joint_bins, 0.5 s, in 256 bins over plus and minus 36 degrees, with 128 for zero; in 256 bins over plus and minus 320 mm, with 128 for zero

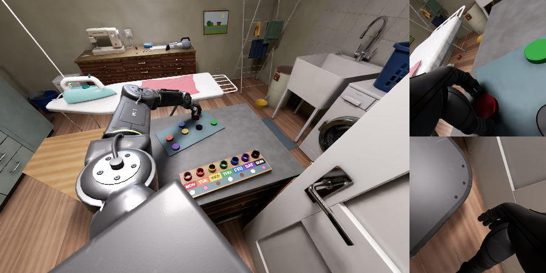R joints 1 15 -109 23 -34 -18 141, 42 -261 355, -49 -8 -87, 87 -2 -49, 81, tips 13 -10 103, 18 89 104, 3 90 105, -11 90 102, -24 88 86. L joints 78 70 -109 55 109 -26 -5, 530 619 810, 0 0 -100, -96 -28 0, 47, tips 13 -9 105, 20 -70 105, 5 -69 105, -8 -34 55, -18 -33 50. Torso joints 692. Base. Head 48 47. Camera 105 61 1362, 46 51 -73, 74 -67 0

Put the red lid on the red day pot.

128 128 128 128 128 128 128 255 128 128 128 128 128 128 128 128 128 128 128 128 128 128 128 125 127 129 127 130 130 127 104 128 124 128 128 130 128 128 130 128 128 128 128 128 128 128 128 128 128 128 128 128
